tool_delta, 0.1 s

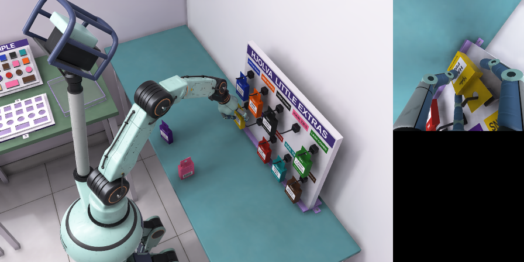R 150 1295 1180, 39 90 17, 83 -43 37, 64, tips 0 -10 147, 47 27 147, -48 27 147. Base. Camera 2231, -2 76 64, 100 2 0

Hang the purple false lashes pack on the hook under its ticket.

R501495486500500500499i500500500m501500500 B500500500
